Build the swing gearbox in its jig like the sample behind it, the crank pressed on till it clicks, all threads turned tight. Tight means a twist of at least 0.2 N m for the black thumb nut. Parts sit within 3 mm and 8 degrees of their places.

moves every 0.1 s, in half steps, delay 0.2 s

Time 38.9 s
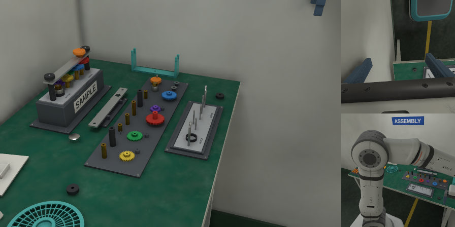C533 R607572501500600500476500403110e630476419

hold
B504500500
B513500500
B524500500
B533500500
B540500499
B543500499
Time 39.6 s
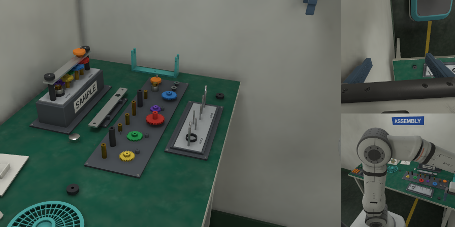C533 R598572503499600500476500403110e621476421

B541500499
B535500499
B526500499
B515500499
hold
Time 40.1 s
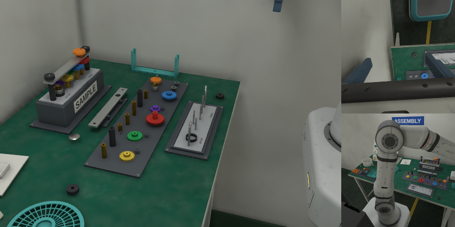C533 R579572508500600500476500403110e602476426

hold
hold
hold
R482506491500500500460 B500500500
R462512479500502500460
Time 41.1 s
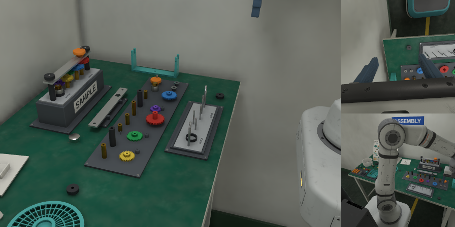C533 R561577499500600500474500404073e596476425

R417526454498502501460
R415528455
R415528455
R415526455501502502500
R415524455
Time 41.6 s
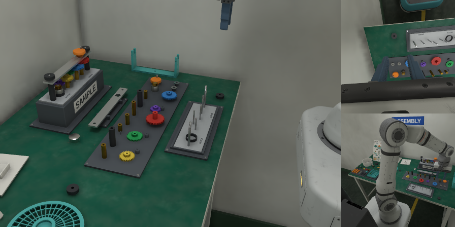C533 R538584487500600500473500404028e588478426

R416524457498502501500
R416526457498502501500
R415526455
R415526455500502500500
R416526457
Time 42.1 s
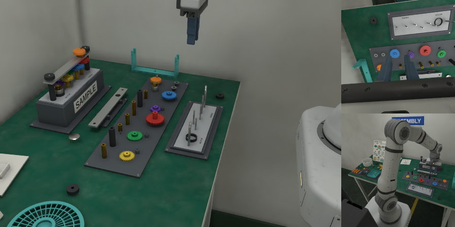C533 R515591475500600500471500404024e576481427

R419526457
R427522461500502503500
R440518466
R456514477500502500500
R470508485500502500500
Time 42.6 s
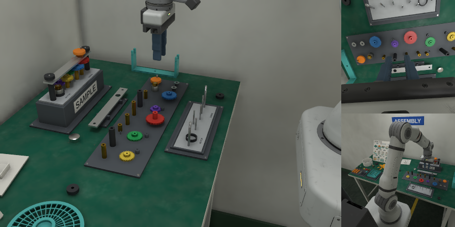C533 R494598464500600500469500405024e562487427

R485504491
R495500497
R499500498500502500500
R500500500
hold
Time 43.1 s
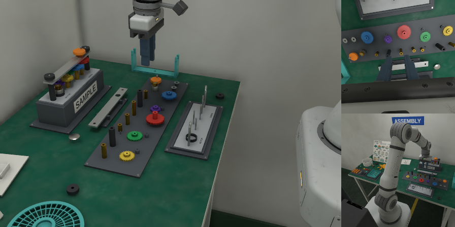C533 R491599462501600500467500406024e559489427

hold
hold
R496514501500514500500
R488526502500528500500
R484532503500534500500
R484532503501534502500
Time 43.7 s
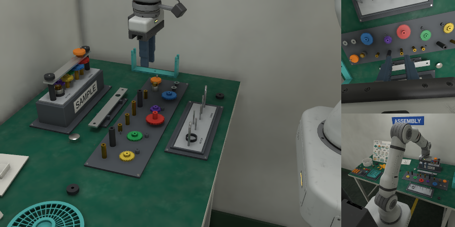C533 R490602462501600500458500409024e557490428

R486532501501534502500
R486532501498534501500
R484532503498534501500
R485532504500534500500
R487532503500534500500
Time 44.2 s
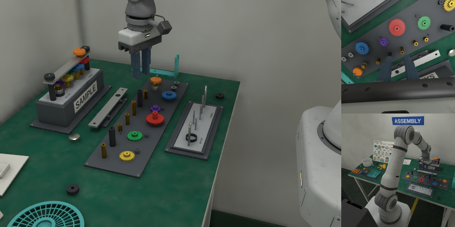C533 R485612463500600500429500430024e551495430

R486532501501534502500
R487532500501534502500
R488532502500534500500
R490534503500534500500
R491532502500530500500
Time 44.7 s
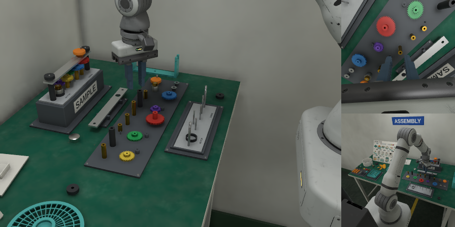C533 R481621464500600500410500456024e545501433

R494530499500520500500
R497526500
R500518500
hold
hold
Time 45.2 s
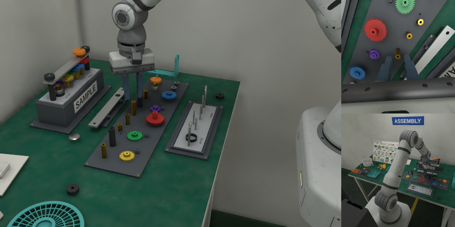C533 R480627464500600500406500467024e541505434

R500500500
hold
hold
R501510502
R501520502
R500526500
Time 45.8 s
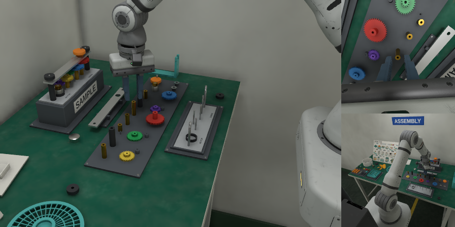C533 R480627464500600500406500467024e540506435

R500524500
R500516500
R501508502
R502504499
R502502499
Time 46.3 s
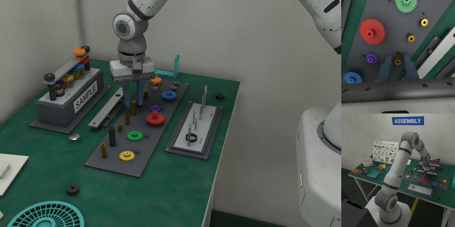C533 R480633464500600500406500467024e538508436

hold
R500500500500500500476
hold
hold
hold
hold
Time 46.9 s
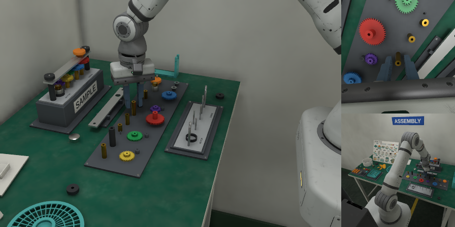C533 R480634464500600500406500467016e538508436

hold
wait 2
R501482502
R506462501500502500500
R531450501500514500500
R561450502500526500500
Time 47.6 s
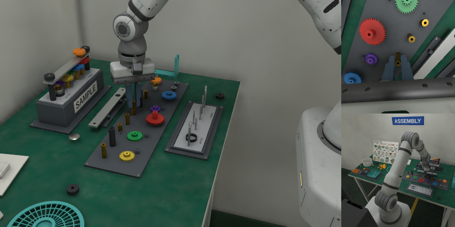C533 R480631464500600500406500467011e540506435

R585454503500532500500
R598458503500532500500
R602460502500532500500
R605462503499532498500
R605464503499532498500
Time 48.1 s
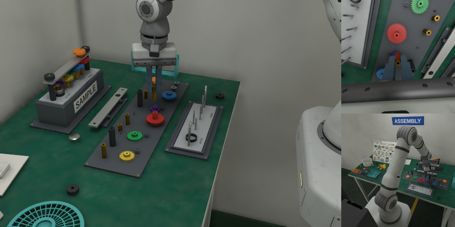C533 R503618465499600500400499494011e557492432

R602466502499532498500
R588478501502532499500
R568492502502530499500
R538510503499520498500
R513520500499508498500
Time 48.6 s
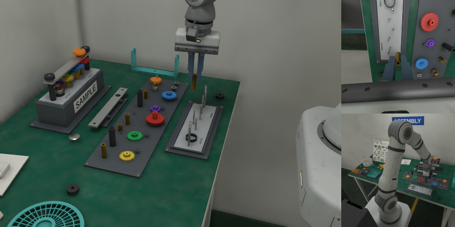C533 R526611465499600500402499521011e574482428

R500518500
hold
R500500500
hold
hold
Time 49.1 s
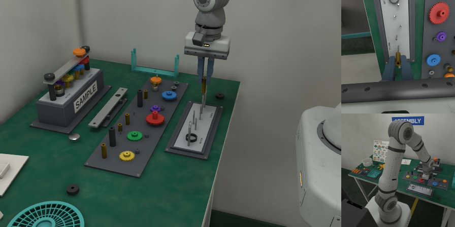C533 R529615465500600500404500527011e573483430

R500504503
R501508504
R500516503
R500520500
R500514500
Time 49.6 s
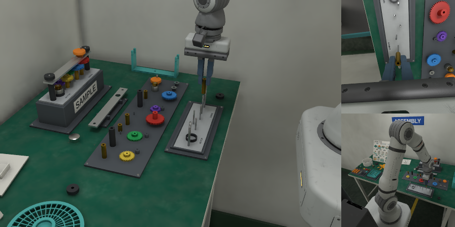C533 R529617466500600500404500527011e572484431

hold
hold
R500500500
R500502500
R500512500
R502522499
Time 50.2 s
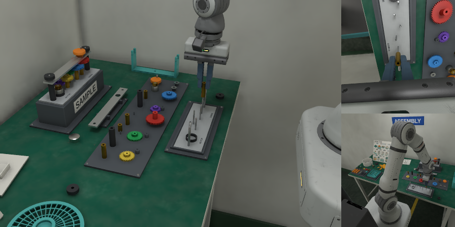C533 R529618466500600500404500527011e571485432

R500530500
R500532500
R500534500
R500534500
R500530500
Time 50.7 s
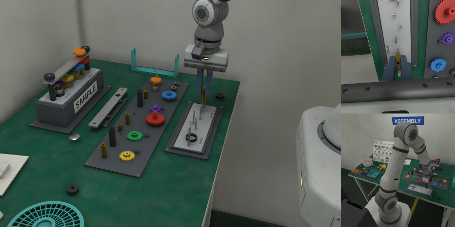C533 R529626466500600500404500527011e566488436

R500526500
R502518499
R500510500500500500510
hold
R500500500
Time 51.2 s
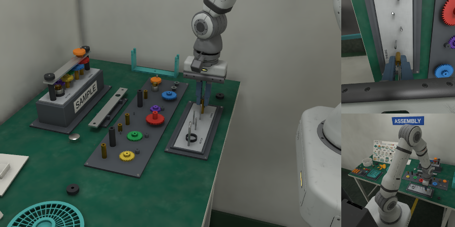C533 R529633466500600500404500527011e562492439

hold
hold
hold
hold
hold
hold
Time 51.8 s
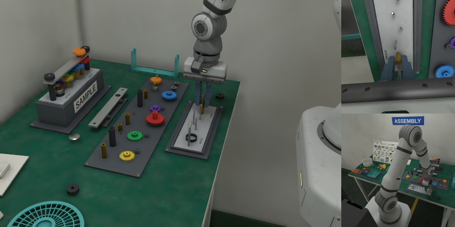C533 R529633466500600500404500527021e562492439

hold
R500474500
R497448500
R485434494501496502500
R470436488500492500504
R444462478500490500500
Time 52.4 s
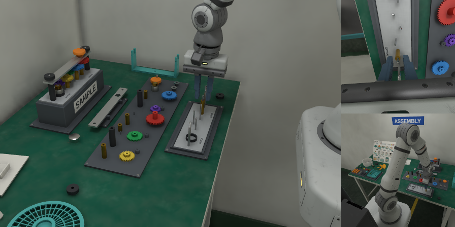C533 R528624466500600500404500526021e567487434

R422490470500488500500
R414510467500486500500
R414516467500486500500
R416518465500486500500
R414518467498486501500
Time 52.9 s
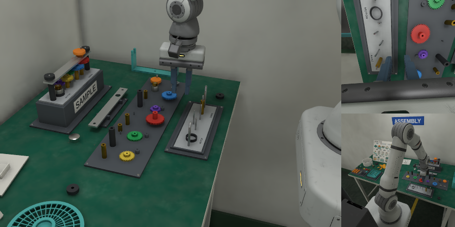C533 R508620458500600500401500515025e559490429

R414518467498486501500
R414518467500486500500
R414518467501486502500
R417520467498486501500
R428524471498486501500
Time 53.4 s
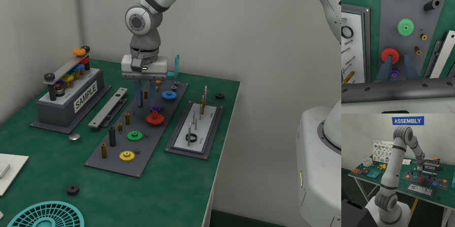C533 R485625449501600500400501502025e544499426

R443528477500488500500
R469528487501492502500
R489524496
R501516502
R501508502
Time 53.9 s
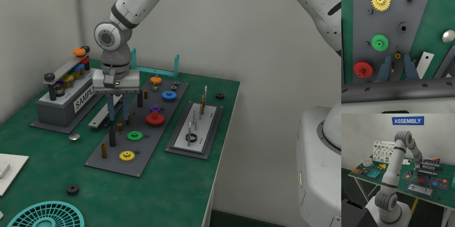C533 R472632443500600500400500493025e534508424

hold
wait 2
R500506500
R500514500
R501518502
R501516502
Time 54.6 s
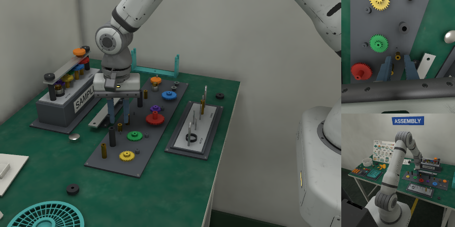C533 R473635444500600500400500493025e533509425

R500512500
R500508500
hold
hold
R502500499500500500476
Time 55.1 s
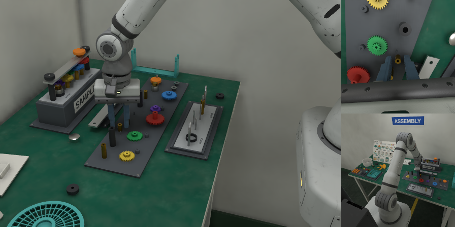C533 R473638444500600500400500493025e532511425

hold
R500500500
hold
hold
hold
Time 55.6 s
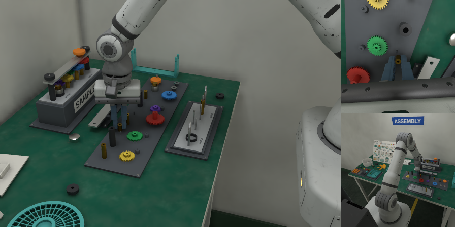C533 R473638444500600500400500493011e532511425

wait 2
R503484500500502500500
R507468499500504500500
R534460498500510500500
R566462496500514500500
R585468493500516500500
R592472493499518498500
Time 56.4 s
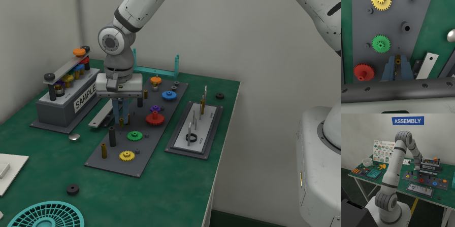C533 R480631443500600500400500500011e539503424

R593476492499518498500
R595476493500518500500
R595478493500518500500
R592480493499518498500
R582490493499518498500
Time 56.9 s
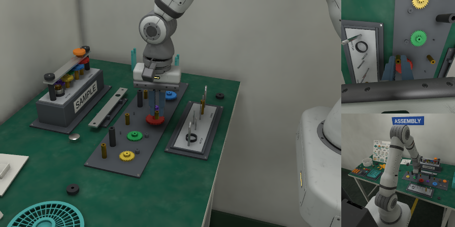C533 R502625442499600500401499515011e555490422

R566500496502516499500
R539512497502510499500
R512520498
R500518500
hold
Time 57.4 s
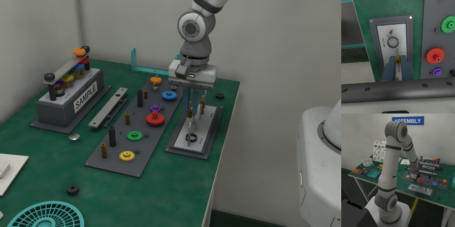C533 R519626440500600500404500528011e561486422

R500502500
hold
hold
hold
R500502500
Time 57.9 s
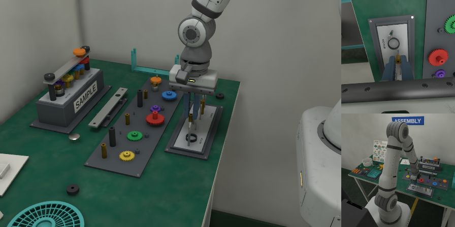C533 R519627440500600500404500527011e560487423

R500506500
R500512500
R500514500
R500510500
hold
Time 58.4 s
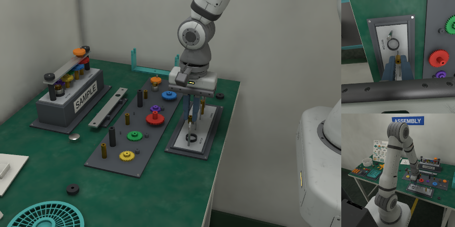C533 R519629441500600500404500527011e558488423

hold
hold
R500508500
R503518500
R500522500
R500520500
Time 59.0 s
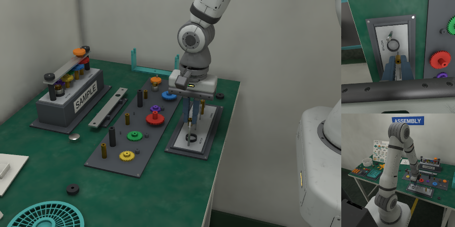C533 R519632441500600500404500527011e556489424

R500520500
R500518500
R500514500
R500508500500500500510
hold
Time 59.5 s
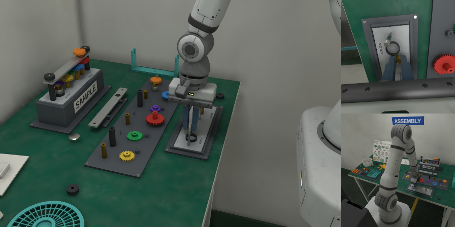C533 R519637441500600500404500527011e552493426

hold
R500500500
hold
hold
R500476500
R498450504
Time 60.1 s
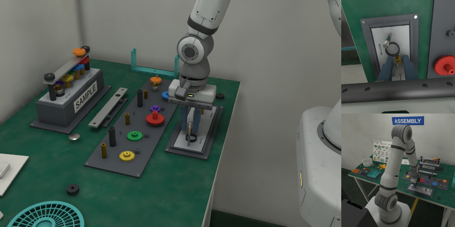C533 R519637441500600500404500527021e552493426

R485440523
R468446546500500500503
R454468568
R448490578
R446502582
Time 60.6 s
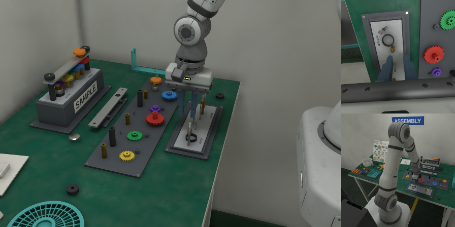C533 R513624449500600500404500527024e559489426

R444504584
R444504584
R444506584
R446506582
R446508580
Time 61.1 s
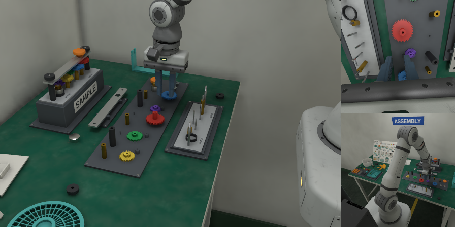C533 R498625472500600500404500527024e551498438

R453514569
R461520554
R480524529
R495524509
R501516502
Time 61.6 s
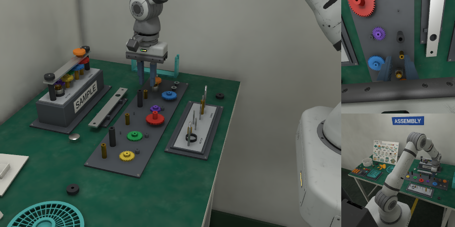C533 R487630488500600500404500527024e544510447

R500508500
hold
hold
hold
R502510499
